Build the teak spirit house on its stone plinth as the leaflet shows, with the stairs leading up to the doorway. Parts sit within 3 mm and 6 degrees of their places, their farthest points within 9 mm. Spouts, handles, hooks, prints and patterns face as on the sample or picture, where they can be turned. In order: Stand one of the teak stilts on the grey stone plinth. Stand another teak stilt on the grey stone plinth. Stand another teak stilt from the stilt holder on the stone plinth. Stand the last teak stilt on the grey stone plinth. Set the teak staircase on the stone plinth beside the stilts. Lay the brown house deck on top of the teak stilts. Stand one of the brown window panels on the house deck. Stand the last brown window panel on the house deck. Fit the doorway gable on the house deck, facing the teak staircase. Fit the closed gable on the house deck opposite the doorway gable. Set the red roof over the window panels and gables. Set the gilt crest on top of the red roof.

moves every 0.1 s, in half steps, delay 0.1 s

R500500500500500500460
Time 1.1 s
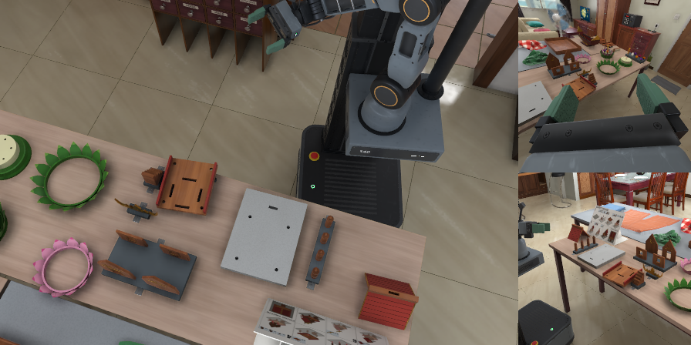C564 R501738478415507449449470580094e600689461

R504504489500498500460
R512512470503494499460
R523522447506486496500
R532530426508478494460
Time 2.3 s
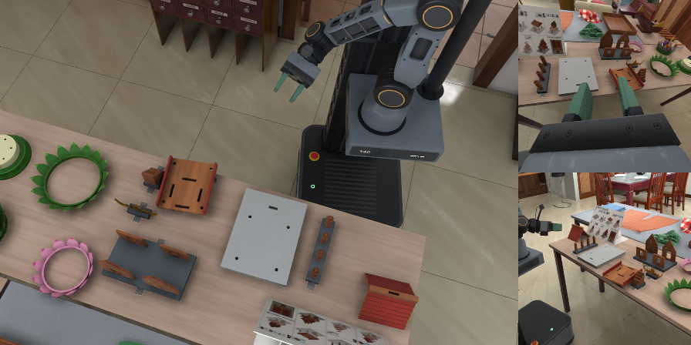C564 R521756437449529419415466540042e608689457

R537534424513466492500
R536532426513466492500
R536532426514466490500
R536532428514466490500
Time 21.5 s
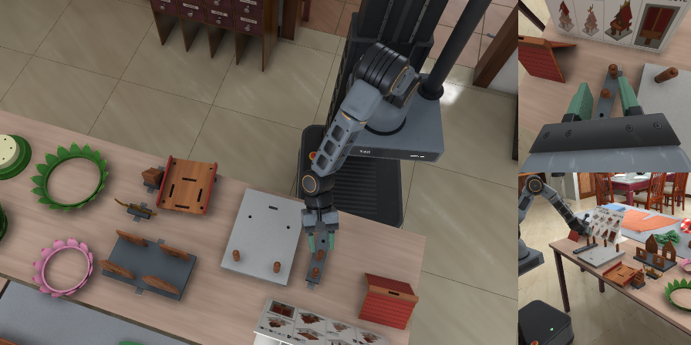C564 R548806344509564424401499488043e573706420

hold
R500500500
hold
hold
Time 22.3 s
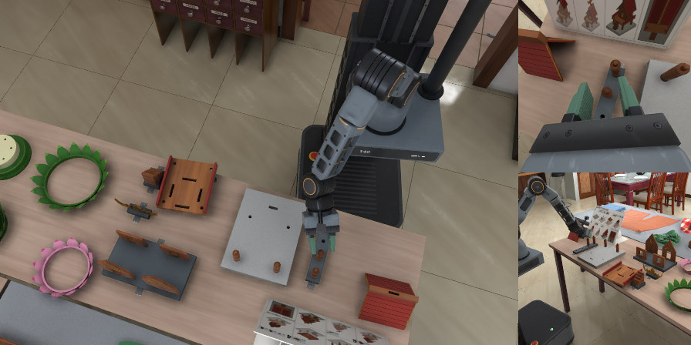C564 R548811343509564424401499488043e571709418

R502546488
R502544488
R501536490
R501528492
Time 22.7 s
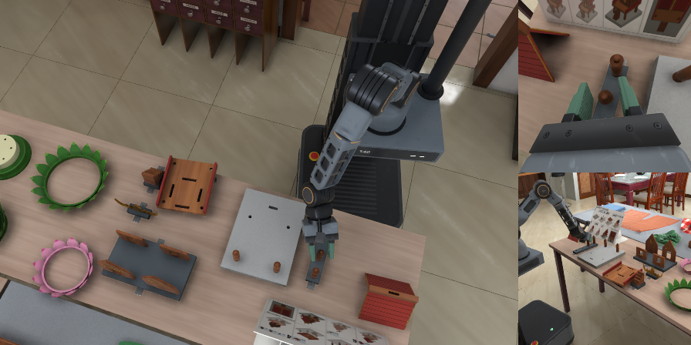C564 R549819341509564424401499488043e569714413

R500524494
R501514498
R500504500
hold
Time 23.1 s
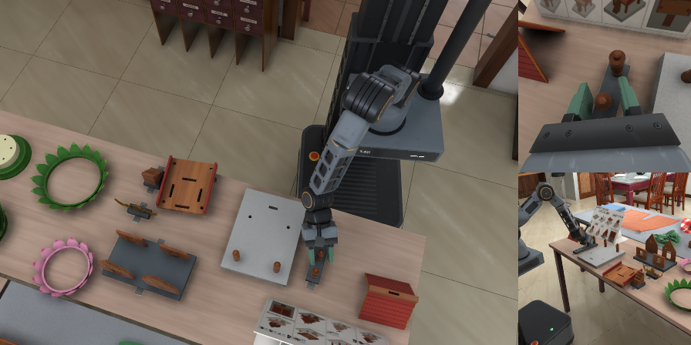C564 R549823340509564424401500488043e567717410

R500500500500498500460
R500500500500498500460
R500500500500500500460
R500500500500502500462
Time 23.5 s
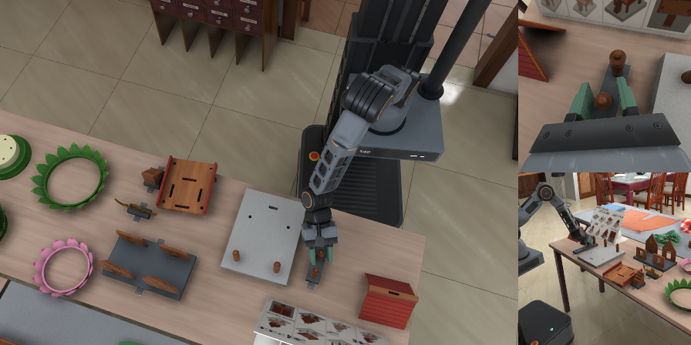C564 R549823340510564424401499487034e567718410

R500500500
hold
hold
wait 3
R500486500
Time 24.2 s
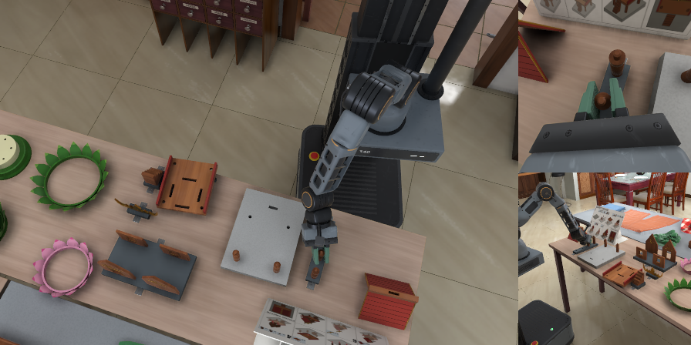C564 R549823340509564424401499488019e567717410

R498470499
R494456504
R486452510501502498500
R462452525501504498500
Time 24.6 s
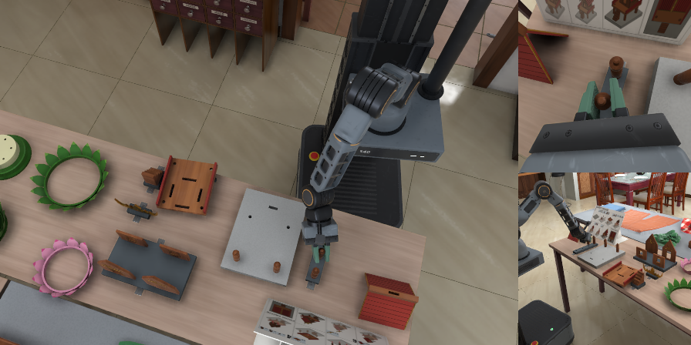C564 R548817340509564424401499488019e569712415

R438458538500506500500
R422468547500508500500
R417480550500510500500
R416490553500512500500
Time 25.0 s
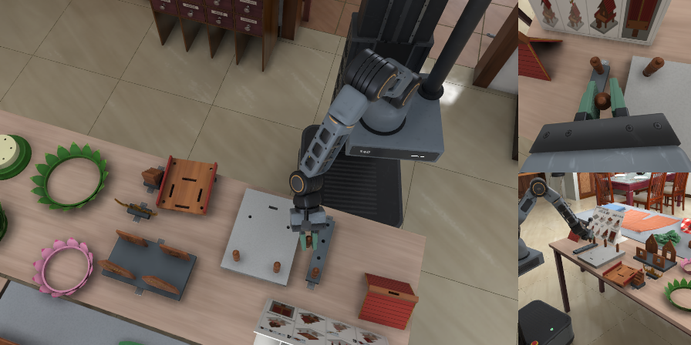C564 R536809347506564424400500492019e567709421

R416494553500512500500
R416498553500510500500
R416502553499510502500
R416504553499512502500
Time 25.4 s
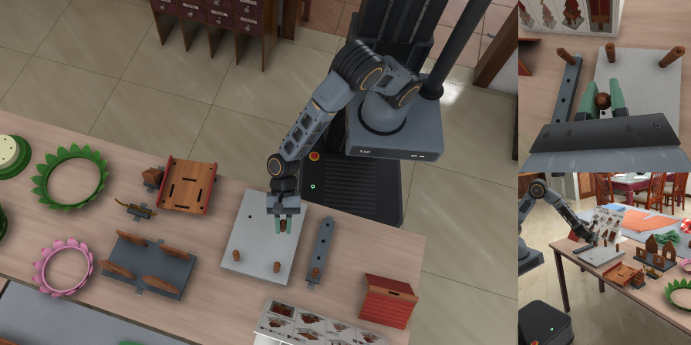C564 R515807360499564423400500501019e558711429

R418510552500510500500
R426522548500508500500
R438534540500508500500
R463538521
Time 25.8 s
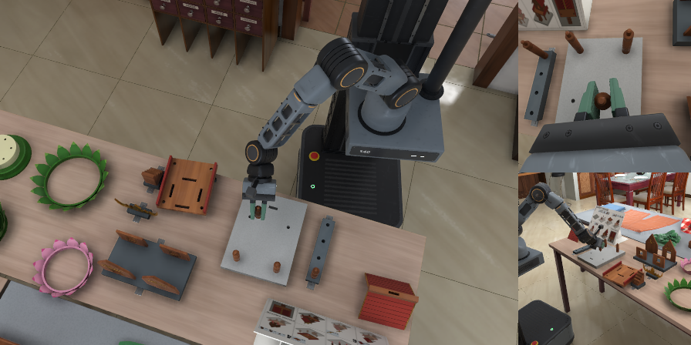C564 R500810369494564423400500507019e551714433

R487536508
R499522502
hold
hold
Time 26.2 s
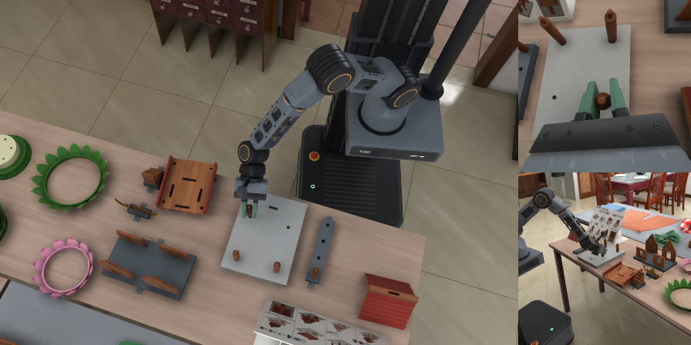C564 R495817372493564424400500509019e546720433

R501500498
hold
hold
R500508500
R500518500502500501500
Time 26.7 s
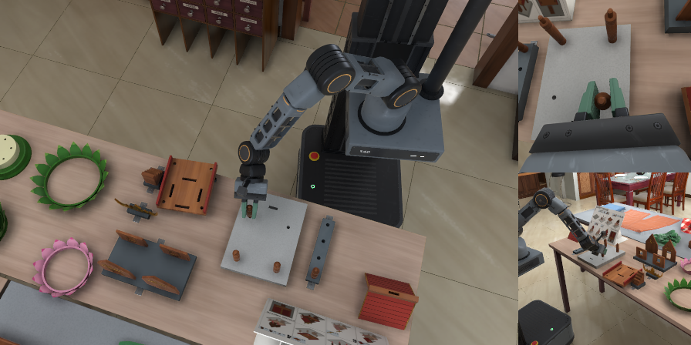C564 R495818372493564424400500509019e546720433

R500522500
R501518498
R502518501
R500516500
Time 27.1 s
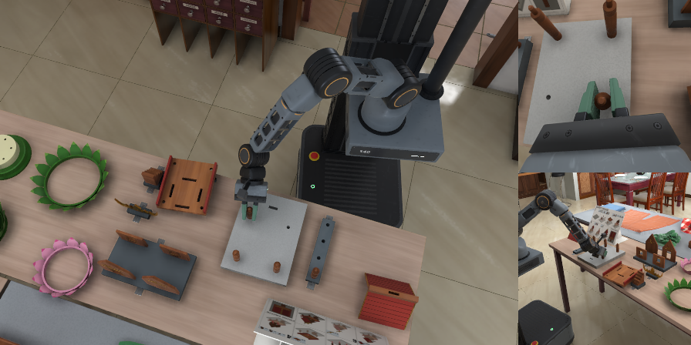C564 R495821372492565424400499509019e545723432

R501514498
hold
hold
R501512498
R501518496
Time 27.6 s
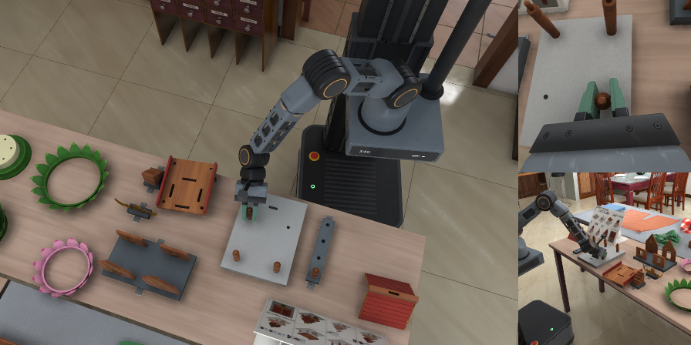C564 R495822372492565424400499509019e544723432

R499520496
R501520496500500500517
R501512498
R500504500
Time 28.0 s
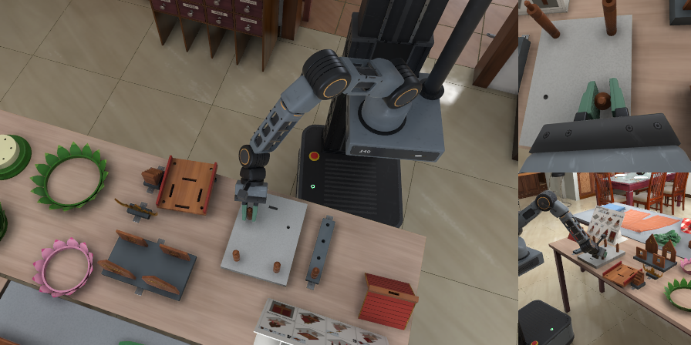C564 R495822372492564424400499509019e544723432

R500502500
hold
hold
hold
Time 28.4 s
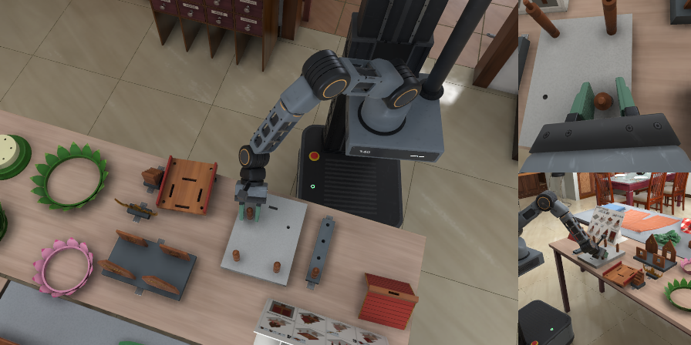C564 R495823372492564424400499509036e544723432

hold
hold
R501480504
R501458511
R501442515
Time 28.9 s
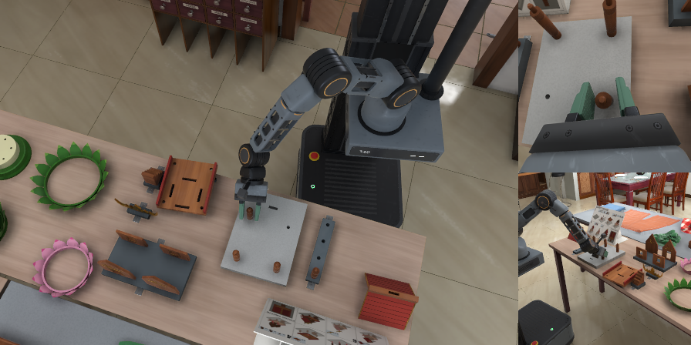C564 R495818373492564424400499509036e546720433

R504434514500500500507
R519432494500498500500
R538436469500494500500
R558454444501492498500
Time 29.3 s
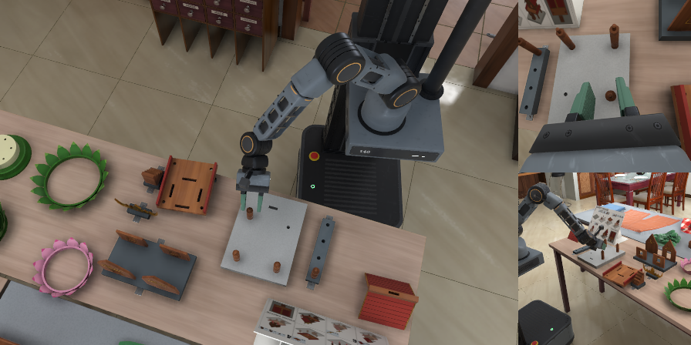C564 R499804372493564424400499508036e554711435

R568470431500492500500
R577484423500490500500
R579492424500488500500
R579498424500488500500
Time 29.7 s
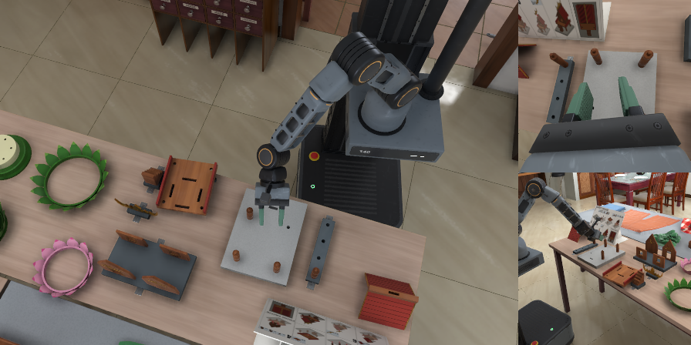C564 R516800357499565424400499500043e563707429

R579500424500488500500
R579504424498488499500
R577508425498490499500
R574516428500492500500
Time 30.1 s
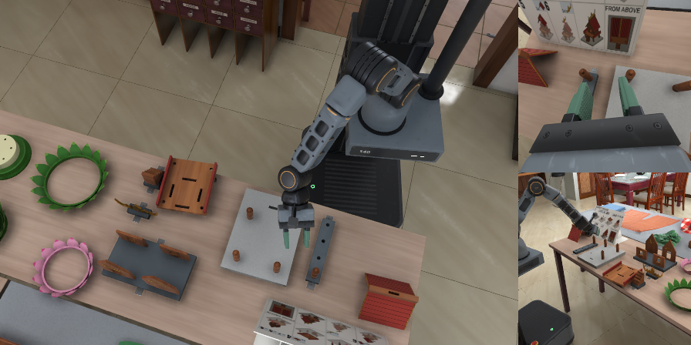C564 R531801342505564423400499493043e567707424

R567524434500492500500
R545532456500494500500
R522534480
R506520494
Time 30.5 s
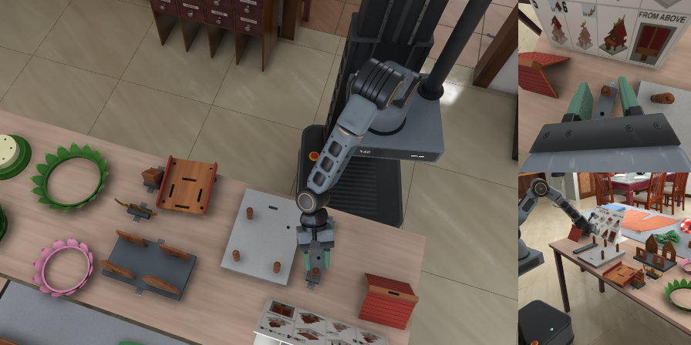C564 R544807331509565424401499488043e571712414

R503506499
hold
hold
R499514497
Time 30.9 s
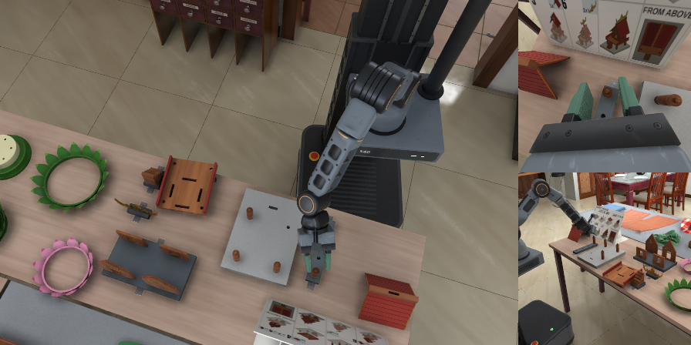C564 R544808331509564424401499488043e571712414

R500528494500498500500
R499542489
R500546487
R502544488498500499500
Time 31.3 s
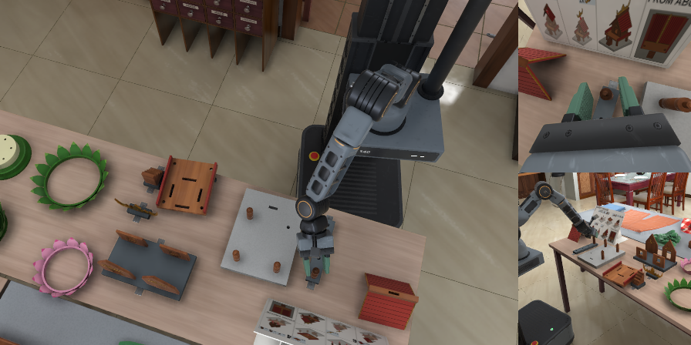C564 R544815329509564424401499487043e569716411

R501536490
R501530492
R502524494
R501514498
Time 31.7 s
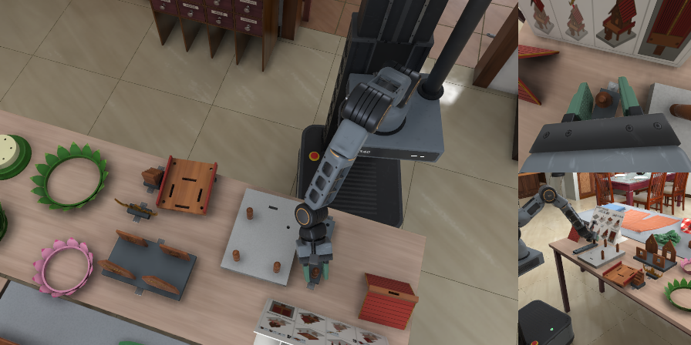C564 R544822327510564424401499487043e567722406

R500504500
hold
R500500500501500498460
R500500500501500498460
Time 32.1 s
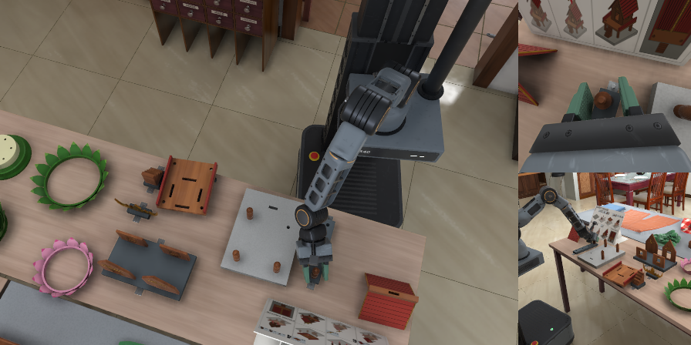C564 R544823327510564424401500487043e566723405

R500500500500500500460
hold
hold
R500500500500500500464
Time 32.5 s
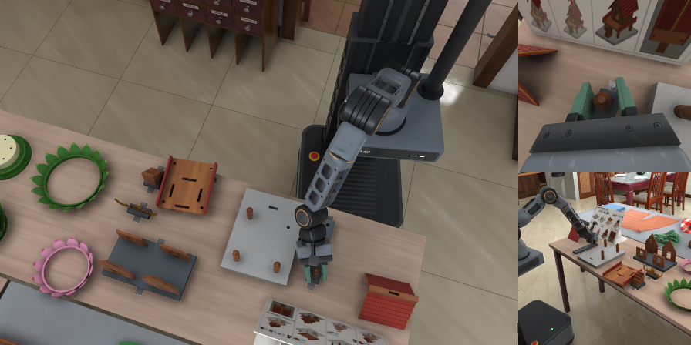C564 R544824327510564424401500487026e566723405

hold
hold
hold
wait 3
R500484500
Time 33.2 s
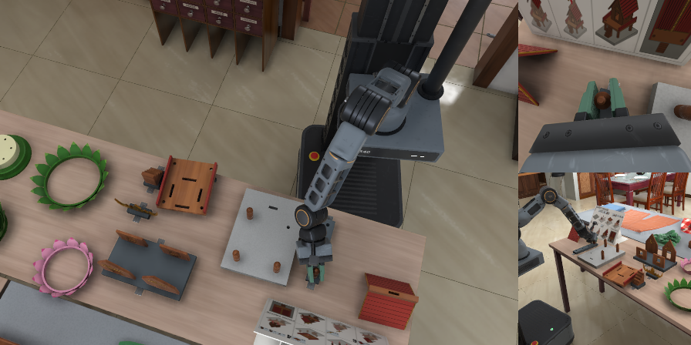C564 R544823327510564424401500487019e566723405

R500468500
R496454505
R492448516
R479448542
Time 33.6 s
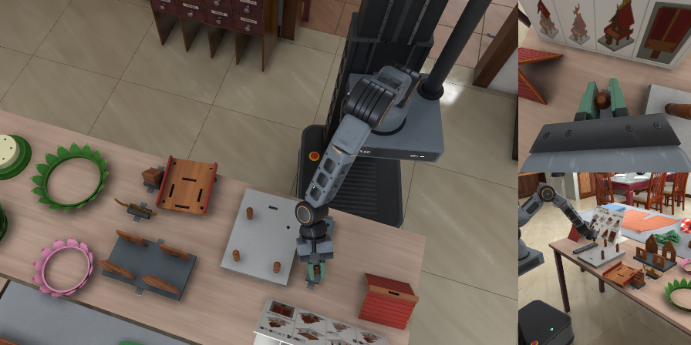C564 R544815328510564424401500487019e568717410

R468454567
R461470582
R458484589
R458498591
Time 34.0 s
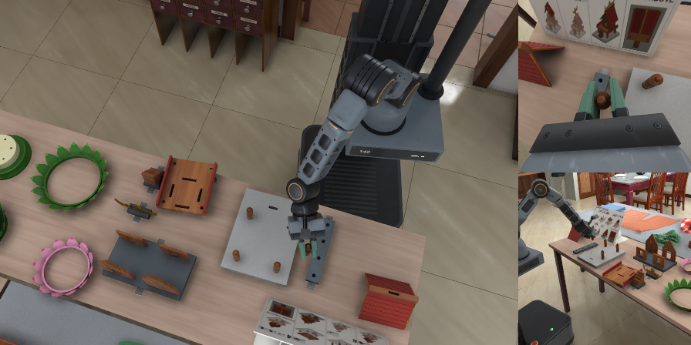C564 R537808342510564424401500487019e567711418

R458508589
R461522582
R468536569
R482544540
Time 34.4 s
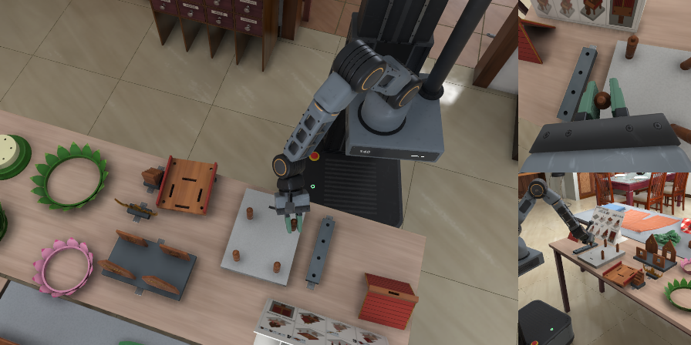C564 R527812362510564424401500487019e559710428

R494538513
R499524502
R500508500
hold
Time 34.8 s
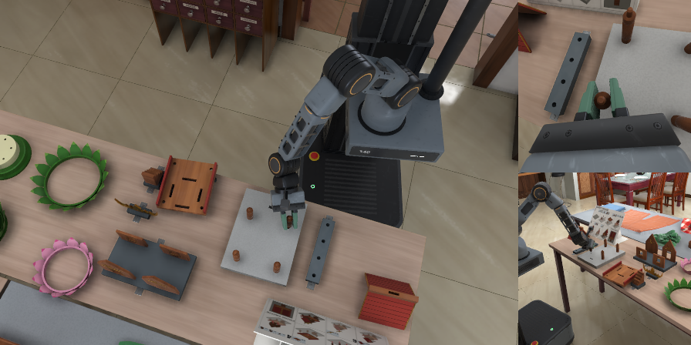C564 R526817364510564424401500487019e556713427

hold
hold
R500510500499502502500
R500518500
R500520500
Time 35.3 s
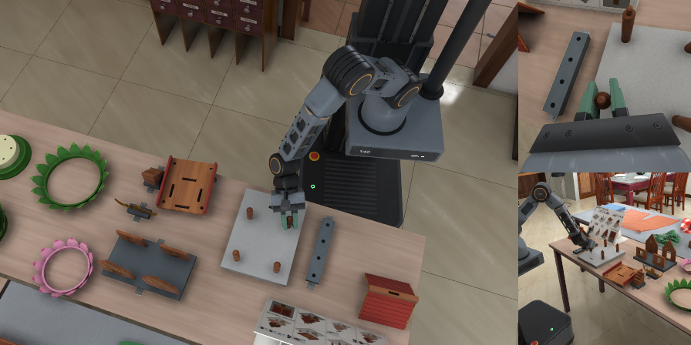C564 R526819364509564424401499488019e556714427

R500518500
R500518500
R500520500
hold
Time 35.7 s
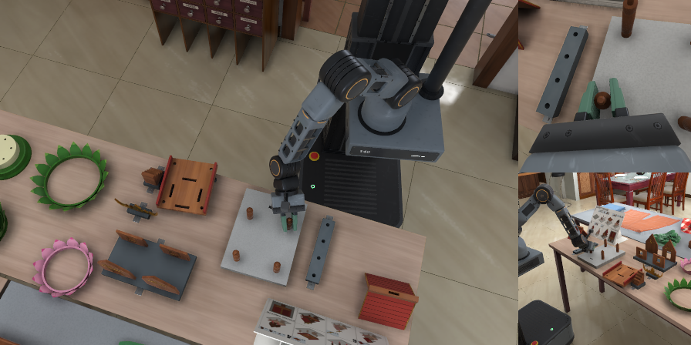C564 R526823364509564423401499488019e554717425

R500506500
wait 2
R501514498
R501520496
R501522496
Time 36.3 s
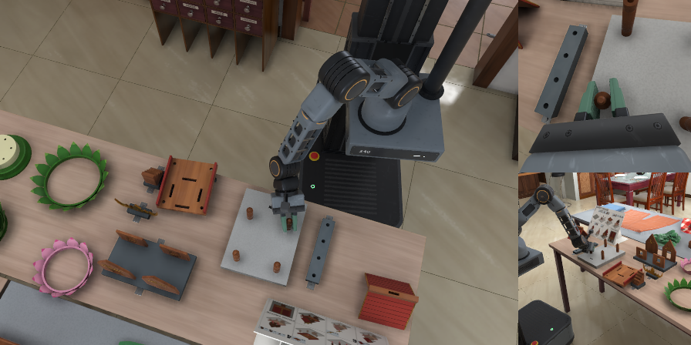C564 R526823364509564423401499488019e553717425

R501520496502500501517
R501512498
R500504500500500500500
R500502500
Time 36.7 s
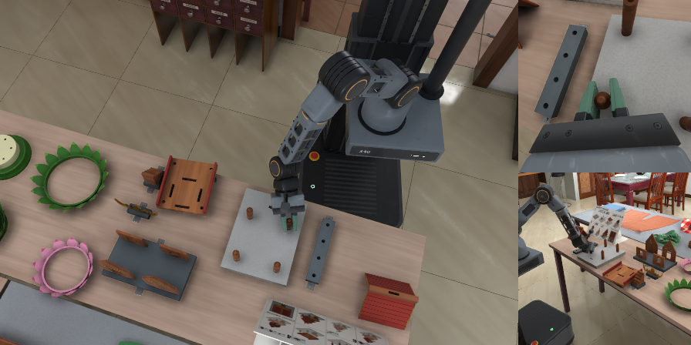C564 R526823364509564424401499488019e554717425

hold
hold
hold
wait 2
R499486504
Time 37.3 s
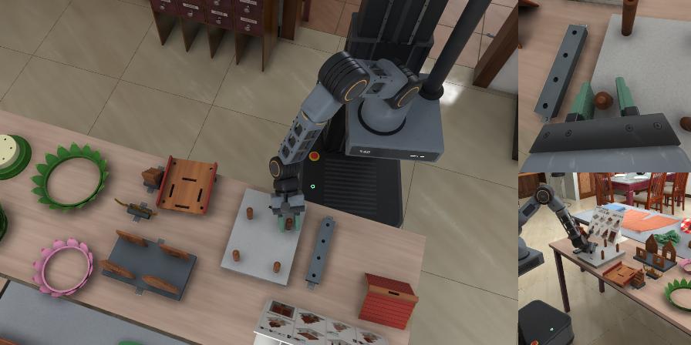C564 R526823364509564424401499488036e553717425

R497472508
R498458512
R500452513
R500446513
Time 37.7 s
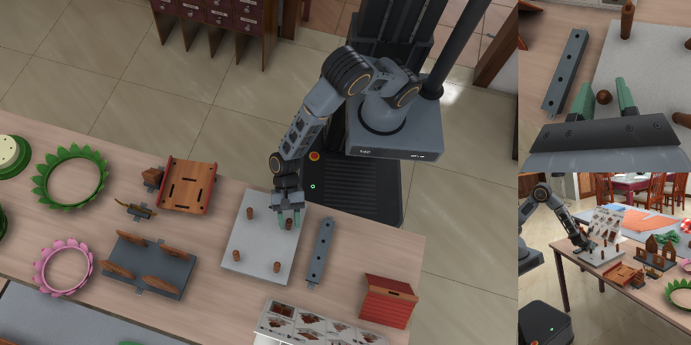C564 R525816366509564424401499488036e557711429

R499448510
R498456506
R500468500
R501484498
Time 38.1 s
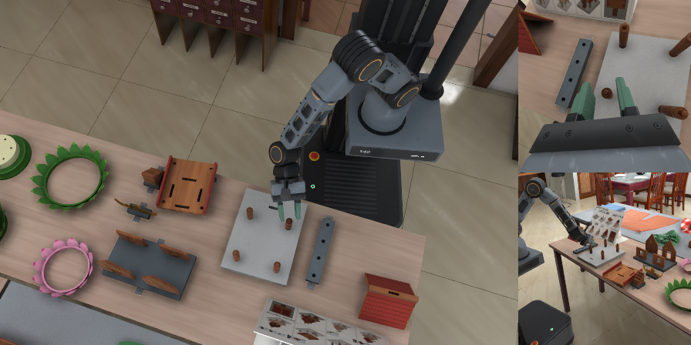C564 R525807367508564424401499488036e561706432

R500496500
hold
R500500500
hold
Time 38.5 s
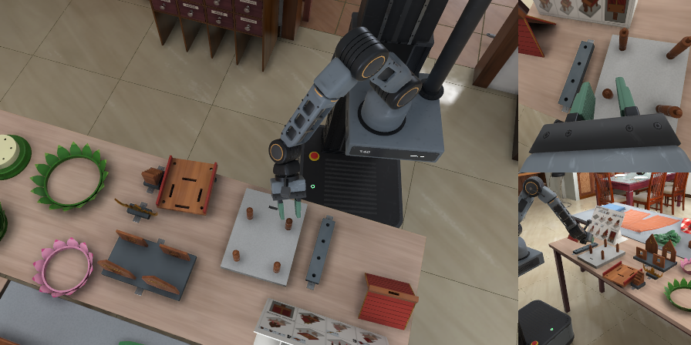C564 R525805367509564424401499488036e563705433

B500500496
B500500490
B500500481
B500500473
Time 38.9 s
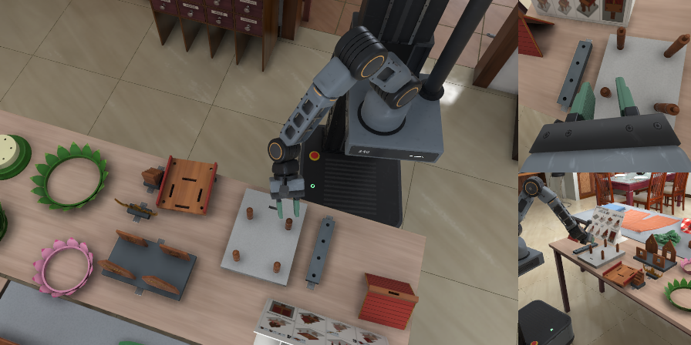C564 R523805369506564423400499491036e562705434

R499500502 B500500466
B500500460
B501500453
R498500499 B501500447
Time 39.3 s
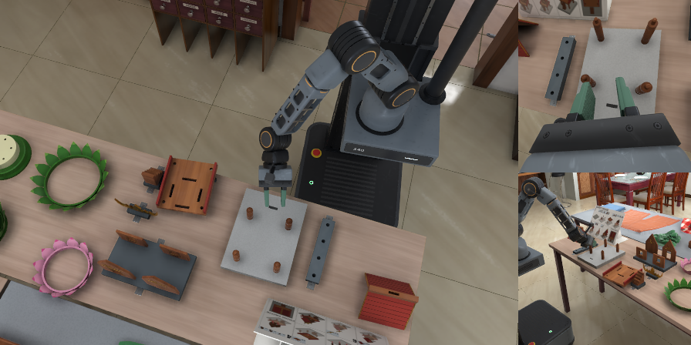C564 R511805380497564423400499502036e557705439

B500500441
R499500502 B500500437
B501500432
B501500427
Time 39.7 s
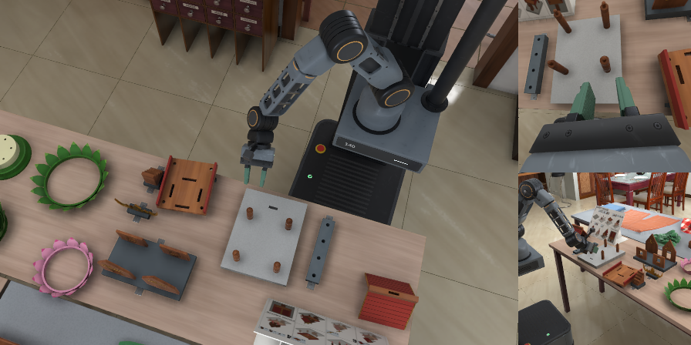C564 R497805396485564425402499519036e553705446

B500500424
B500500420
B501500417
B501500415
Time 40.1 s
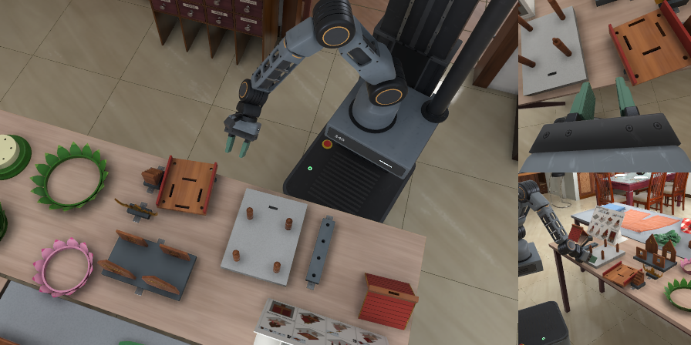C564 R482805423468564430409499541036e548705458

B501500415
R499500502 B500500415
B500500416
B501500416
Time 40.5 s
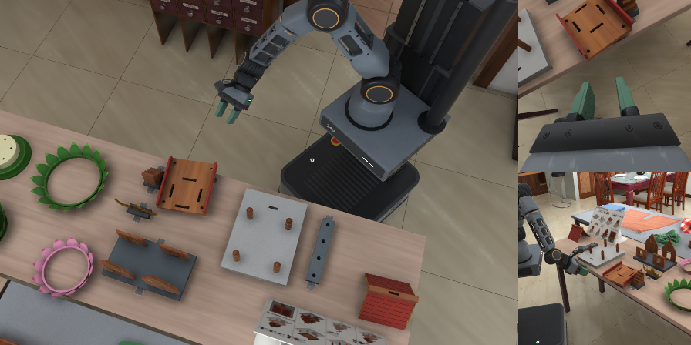C564 R472805460450564442424499565036e546705477

B501500418
B501500421
B500500423
B500500427
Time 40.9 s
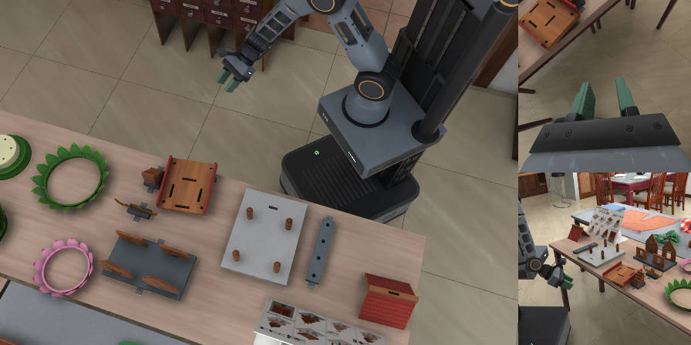C564 R472805488439564454439499579036e547705487

R501500498 B500500432
B501500437
B501500442
B501500448
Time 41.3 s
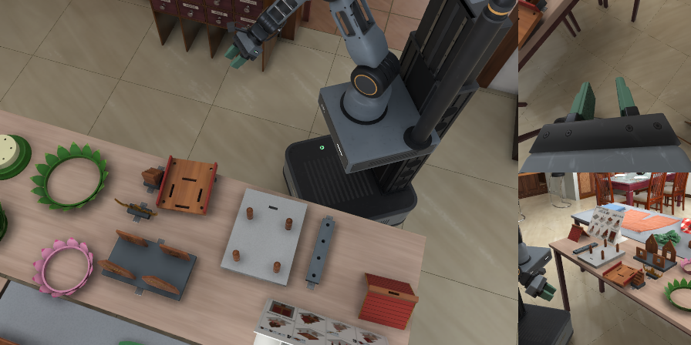C564 R478805516430564468458499591036e552705500

B500500455
B500500462
B500500469
R499500497 B500500476
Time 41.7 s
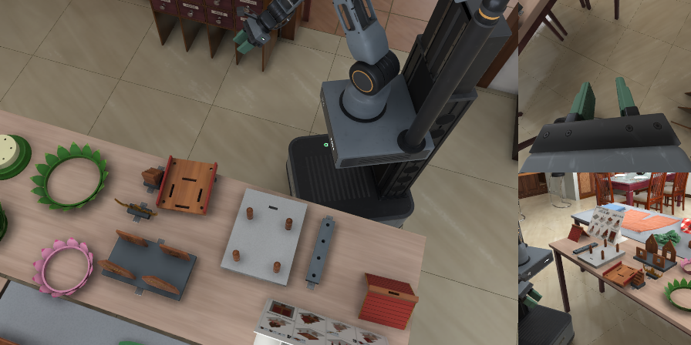C564 R484805531427564477469499595036e556705506

B500500483
B500500491
R498500499 B504500497
B516500501
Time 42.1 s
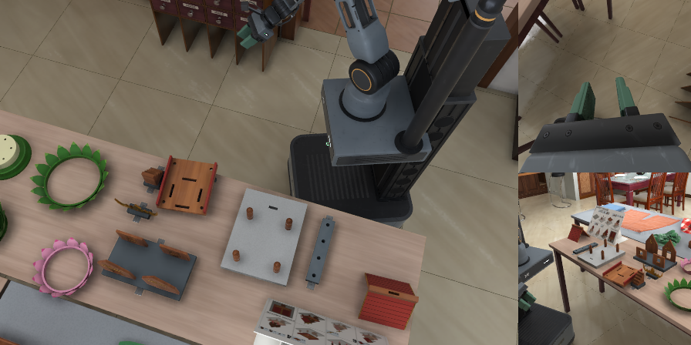C564 R486805534426564479472499596036e557705508

B531500501
B541500501
B540500500
B530500500
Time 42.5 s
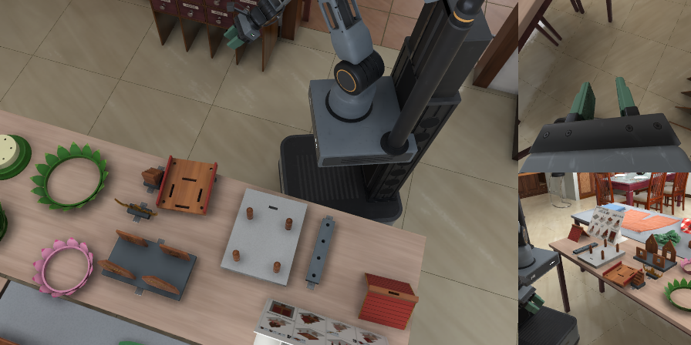C564 R472805533426564479472499596036e545705507

hold
hold
hold
hold
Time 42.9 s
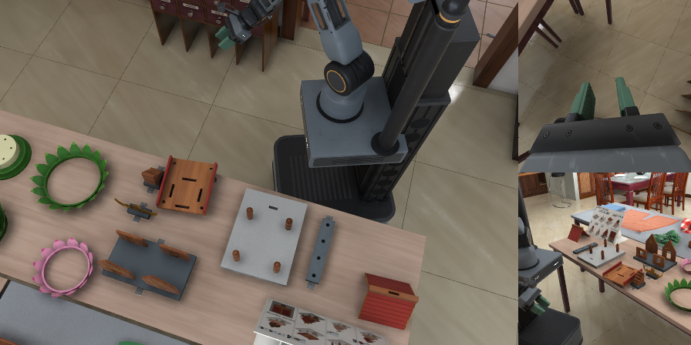C564 R467805533426564479472499596036e538705507

hold
hold
R492500480500498500527
R480498459500494500500
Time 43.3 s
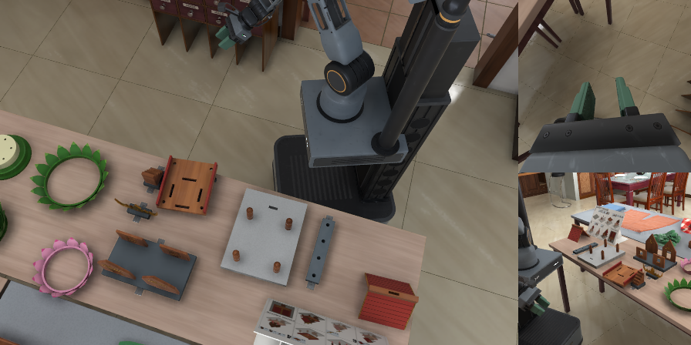C564 R467805531426564479472499596036e538705506

R470496434500490500500
R461496417500484500500
R458496403500482500500
R456496400500480500500
